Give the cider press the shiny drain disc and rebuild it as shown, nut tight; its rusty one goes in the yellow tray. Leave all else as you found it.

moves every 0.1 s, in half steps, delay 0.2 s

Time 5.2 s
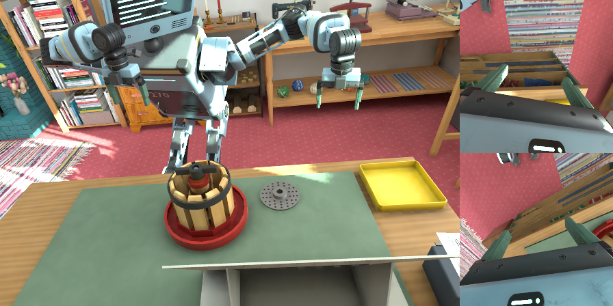C537 R406606473501600500596499471110e339567509 L577629471500600499596500471110e556575546

hold
R500494500e500510492 L500494500
R500478502e502516484 L500480500e504490502
R500462502e506510482 L500464500e506480504
R500452500498500500500e510498486 L500454500498500500500e506470504
R500452500e512490490 L500450500e504466502
R500458500e512488492 L500456500e504468500
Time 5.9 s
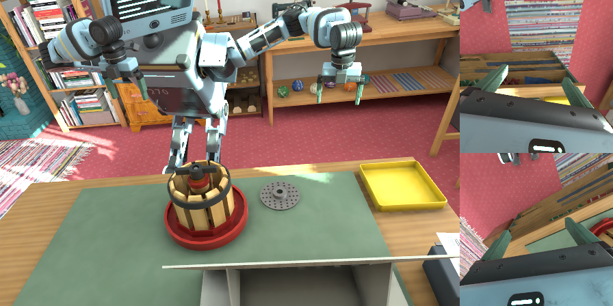C537 R406598473501600499596499471110e340569505 L577621471500600499596500470110e557571547

R500470498502500500500e510490494 L500468500502500500500e506472498
Re506500492 Le506480498
hold
hold
hold
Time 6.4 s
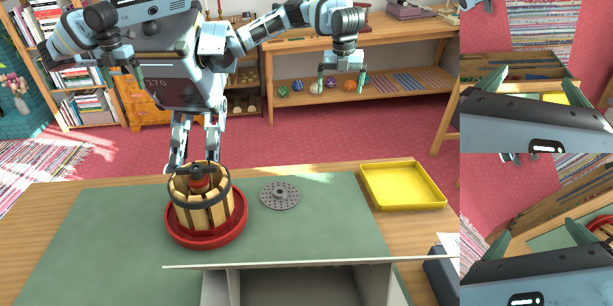C537 R406592473501600500596499471110e342568504 L577615471500600499596500471110e558565546

hold
hold
B501502501
B504506504
B508511507
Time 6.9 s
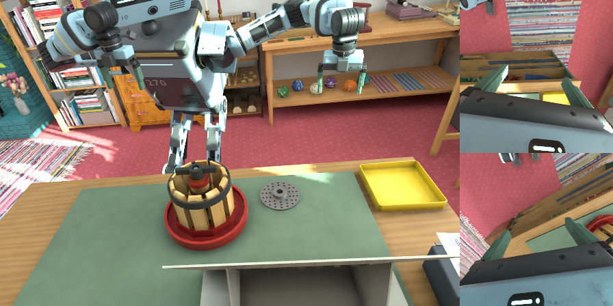C537 R406592473501600500596499471110e342568503 L578614471500600499596500471110e558565546

B511516510
R502502496 B514521512
B516525515
B518529517
B520531519
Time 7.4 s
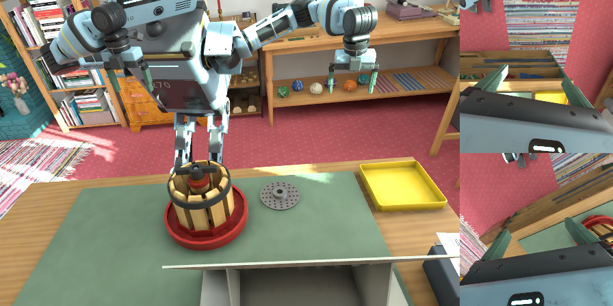C537 R417592463501600500597499475110e352568491 L589614469500600499597500475110e567565543

B522534520
B523535521
B524536522
B524537522
B523537522
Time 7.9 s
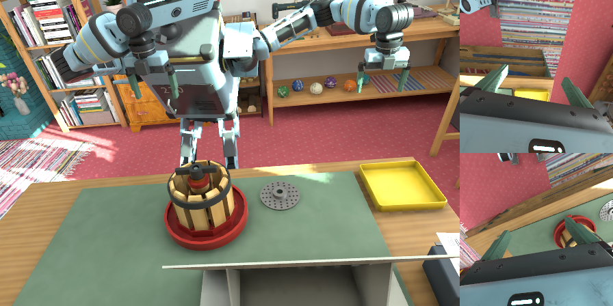C537 R442592446501600500598499482110e374568469 L612615465500600499598500482110e584565537

B522535521
B522533520
B520530518
B518527516
B515524514
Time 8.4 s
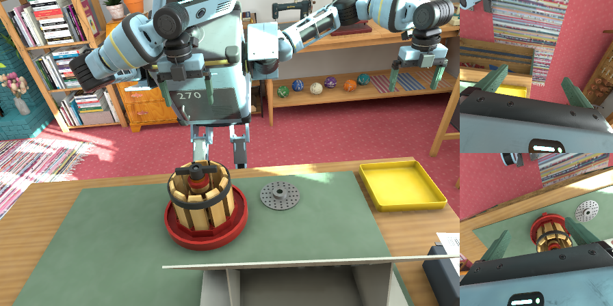C537 R467592431501600500600499490110e398568448 L636615463500600499600500490110e602565533

B513520512
B510515509
B507510506
hold
hold
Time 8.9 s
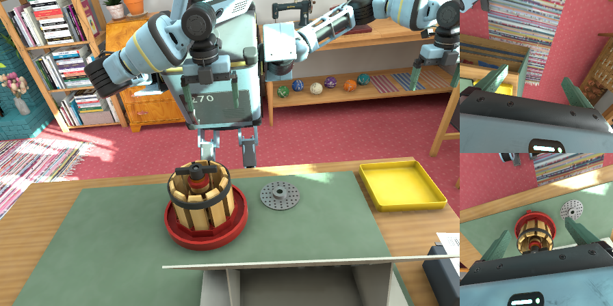C537 R481592423501600500600499494110e411568438 L648615463500600499600500494110e611565531

hold
hold
hold
hold
hold
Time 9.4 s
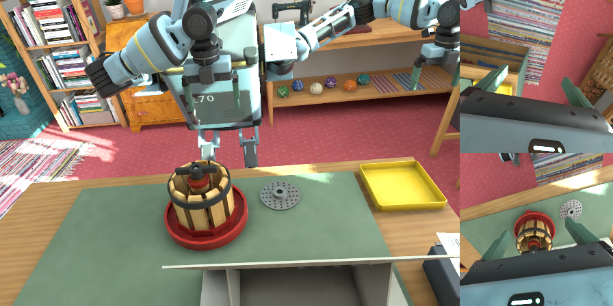C537 R481592423501600500600499494110e411568438 L648615463500600499600500494110e611565531

R498500500500502500460
R492500492502508498460e488492502
R482500482504516496460e472480507
R469500471506524496473e462474511
R463502465508532494500e458472513
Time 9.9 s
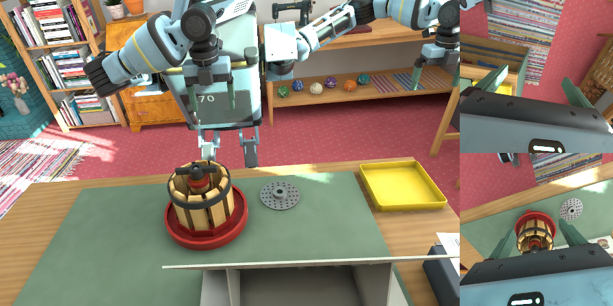C537 R479592422502600501599498488073e408566439 L648615463500600499600500494110e611565531

R461500461510534492500e456472515
R461498461510534492500e462474515
R461500461508536494500e466490509
R461502461508536494500e470504503
R461502459510536494500
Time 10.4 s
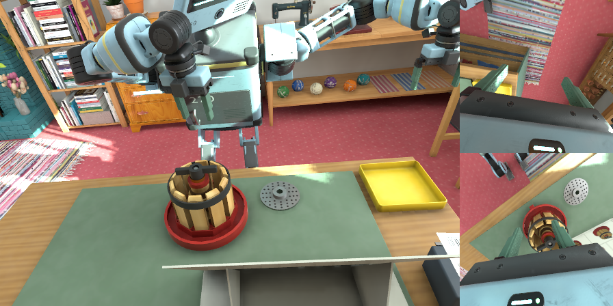C537 R468592411510599508590494457060e398560442 L648614463500600499600500494110e611565531

R459502459510536494500
R461500461508534494500
R461502461508534494500
R461508461508534494500
R461512459508536494500
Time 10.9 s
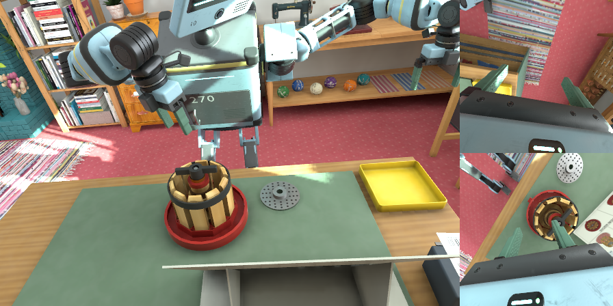C537 R457592400520597511570494429060e391563442 L648614463500600499600500494110e611565531

R461518459510536494500
R461526459510534492500
R461536459508534492500
R463540461508534494500
R471536469506526496500
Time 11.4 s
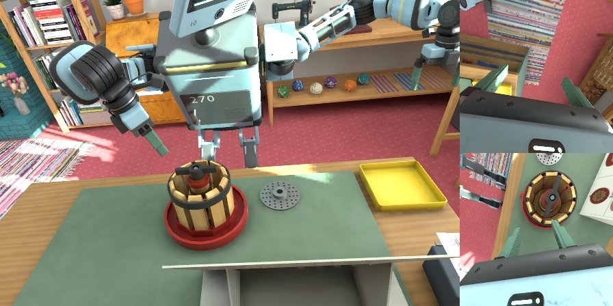C537 R446598389531595511542497409060e385568442 L648614463500600499600500494110e611565531

R479530476504518498500
R490516488502510498500
R498506496
hold
R500500502
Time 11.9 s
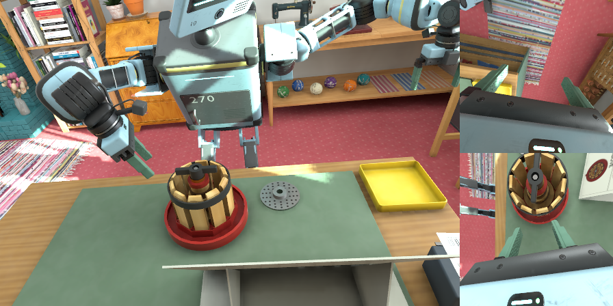C537 R441605384535593510528500404060e382573442 L648614463500600499600500494110e611565531

hold
hold
L500500498
L498502492498502500500
L496504484496504502500
L491504476492504502500
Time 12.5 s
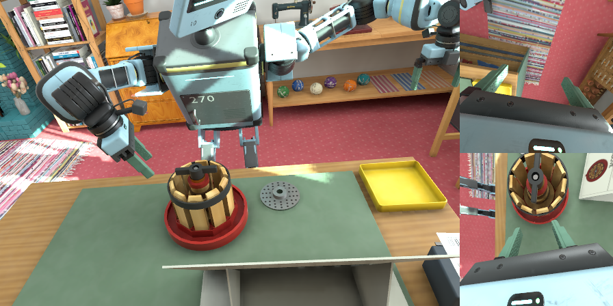C537 R441605384535593510528500404060e382572442 L648615462500600499600500494110e611565531

L489504466490504502500
L485506458488508504500
L481506452486510506500
L475508445484510508500e514530484
L467510441484512510500e516534480
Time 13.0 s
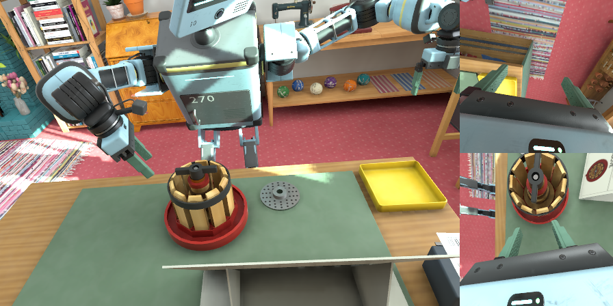C537 R441605384535593510528500404060e382572442 L644616452496599489599503487110e613569528

L455514435484514512500e515534474
L442518431484516514500e513534472
L428522432486518518500e513536468
L414524432488522520500e513538462
L402522432488524522500e511538460
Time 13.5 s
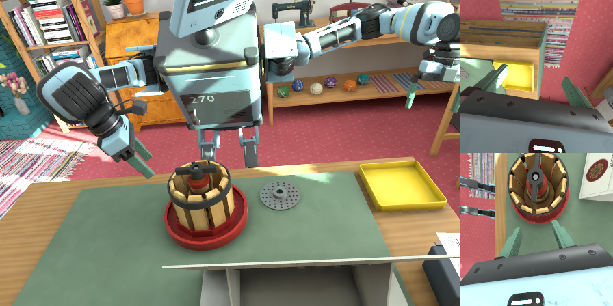C537 R441605384535593510528500404060e382573442 L630620435480595477595513472110e617578521

L389520434489526526500e509538454
L377514435489528526500e507538448
L371510435489530524500e507544440
L371504435486528522500
L374500427482524516500
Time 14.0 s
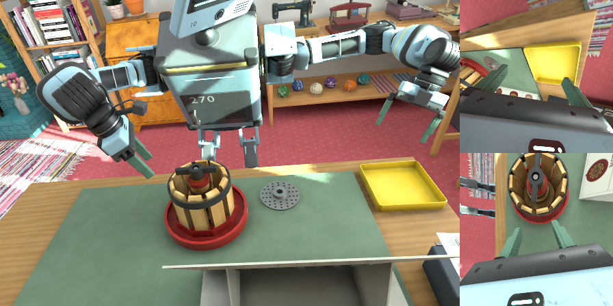C537 R441605384535593510528500404060e382572442 L598625417453585477580529447110e619590507

L382502413476518509500
L392496394466510499500e488526422
L405490384458502493500e482516424
L415476380450500491500e481510432
L415464384446500491500e477510432
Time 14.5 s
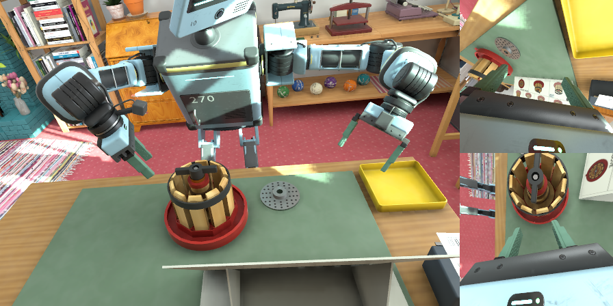C537 R441605384535593510528500404060e382573442 L566624392445575463569517430110e616597486

L408446390442500493500e473506433
L396430402438504495500e471500437
L382414419434510497500e467496437
L367400439432518501500e461492433
L353388463430524504500e459490437
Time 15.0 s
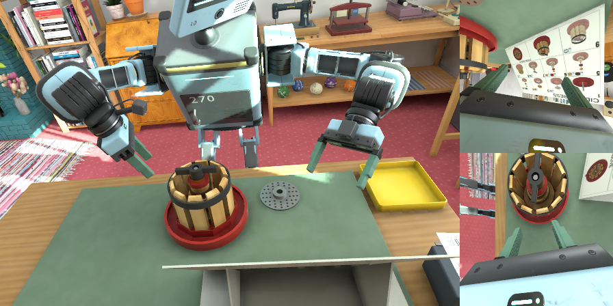C537 R441605384535593510528500404060e382572442 L537607365445547431566474429110e607598467

L344380491428528504500e457484441
L342376519428532506500e455478445
L357380545428536504500e457476453
L381390563428536500500e461480461
L410408570428532496500e471482477
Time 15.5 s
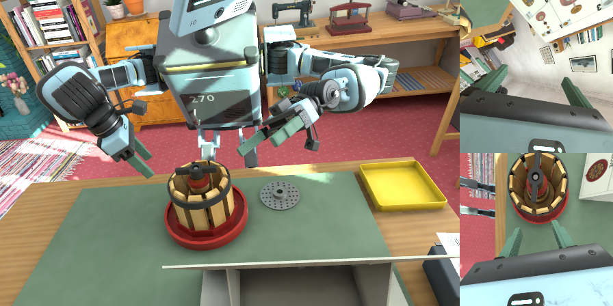C537 R441605384535593510528500404060e382572442 L495575366423497436549433445110e595593451

L436426569432528493500e480482484
L452442571434526491500e488482490
L462458575434524487500e492486494
L466476575438522483500e492492494
L470486575440524481500e494488496
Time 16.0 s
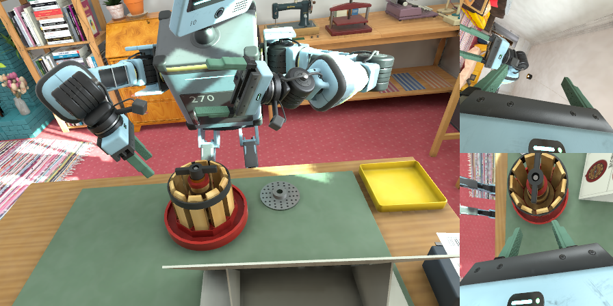C537 R441605384535593510528500404060e382573442 L477557386409471470534407487110e590588446

Re500500500 L472504573443526477500e492486494
Re500500500 L476518571445526473500e492486496
L479532566447524471500e494484496
Re502492500 L483544558449524471500e494486494
L489554550453524469500e490486494
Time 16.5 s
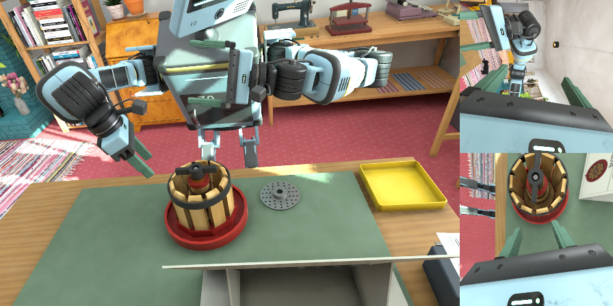C537 R441605384535593510528500404060e382573442 L470559406401485506516407533110e588584445

L497560540455522465500e494488496
L503564532457520463500e492486496
L508566522461518463500e494486498
L516570512465514463500e494488498
L522562504465512463500e496486500
